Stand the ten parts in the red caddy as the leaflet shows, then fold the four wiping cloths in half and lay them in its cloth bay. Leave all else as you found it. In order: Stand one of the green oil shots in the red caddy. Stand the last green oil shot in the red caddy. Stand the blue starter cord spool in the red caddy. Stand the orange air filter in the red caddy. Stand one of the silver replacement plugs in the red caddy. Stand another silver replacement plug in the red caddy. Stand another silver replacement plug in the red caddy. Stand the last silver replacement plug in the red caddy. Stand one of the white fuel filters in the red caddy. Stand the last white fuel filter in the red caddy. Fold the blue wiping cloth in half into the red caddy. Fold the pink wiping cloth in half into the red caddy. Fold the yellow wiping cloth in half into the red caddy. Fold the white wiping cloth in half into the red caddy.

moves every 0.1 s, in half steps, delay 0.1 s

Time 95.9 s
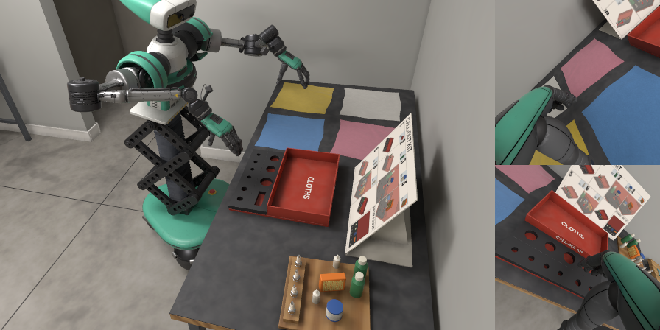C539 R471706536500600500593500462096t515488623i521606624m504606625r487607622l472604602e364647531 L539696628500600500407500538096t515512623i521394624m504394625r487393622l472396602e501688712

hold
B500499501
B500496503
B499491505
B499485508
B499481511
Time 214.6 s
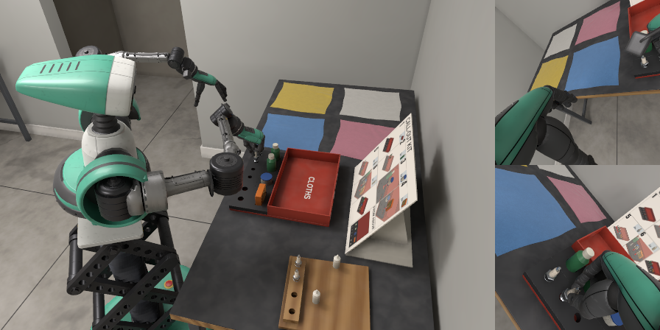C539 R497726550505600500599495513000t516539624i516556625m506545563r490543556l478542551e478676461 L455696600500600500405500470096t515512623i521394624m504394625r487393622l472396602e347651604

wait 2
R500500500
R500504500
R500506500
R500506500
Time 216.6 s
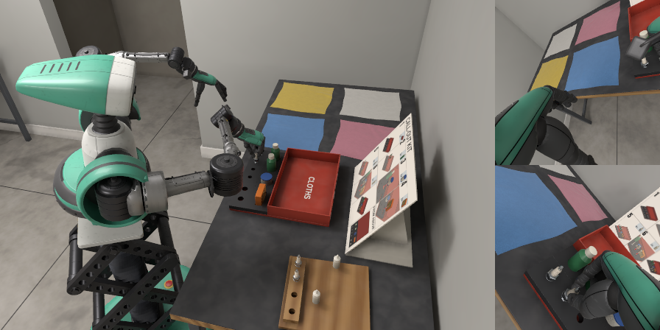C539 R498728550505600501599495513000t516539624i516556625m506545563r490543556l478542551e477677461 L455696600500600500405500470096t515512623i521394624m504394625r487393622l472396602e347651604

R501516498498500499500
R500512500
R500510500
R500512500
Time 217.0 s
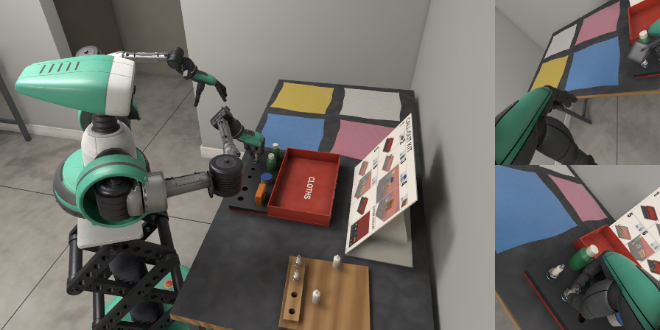C539 R498730550506600500599494512000t516539624i516556625m506545563r490543556l478542551e477678461 L455696600500600500405500470096t515512623i521394624m504394625r487393622l472396602e347651604

R500514500
hold
R500514500
R500516500
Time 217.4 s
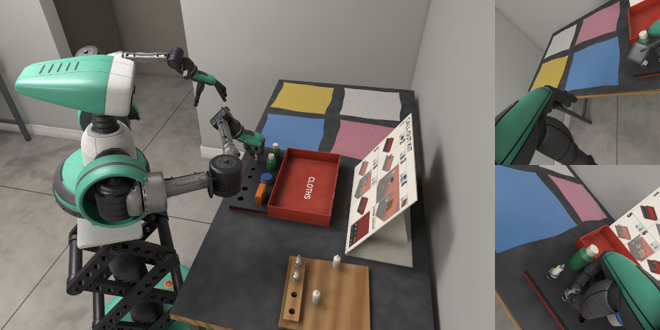C539 R498730550506600501599494512000t515539624i516556625m506545563r490543556l478542551e477678461 L455696600500600500405500470096t515512623i521394624m504394625r487393622l472396602e347651604

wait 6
R502504501
R500504500
R500502500
R500500500
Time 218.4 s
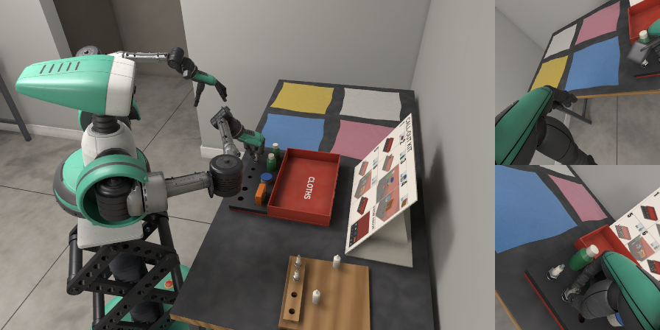C539 R498729550506600500599494513000t516539624i516556625m506545563r490543556l478542551e477678461 L455696600500600500405500470096t515512623i521394624m504394625r487393622l472396602e347651604

R500498500
hold
hold
hold
Rt503523490i505476488
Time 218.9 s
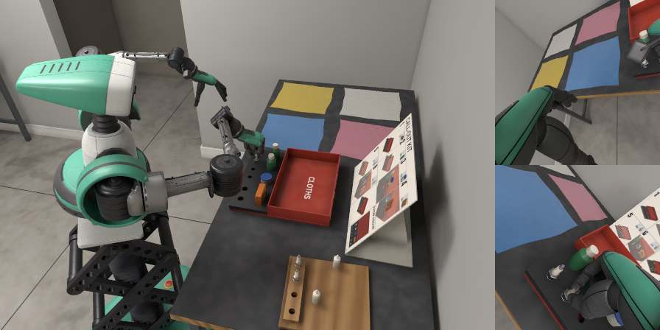C539 R498729550506600500599494513000t516538624i516556625m506545563r490543556l478542551e477678461 L455696600500600500405500470096t515512623i521394624m504394625r487393622l472396602e347651604

Rt501508497i502491497
Rt500499500i500501500
Rt500499500i500501500
Rt500499500i499502500
Rt500498500i499502500
Rt500494500i499505500m500500502r500499501l500499501
Rt500489500i499509500r500499502
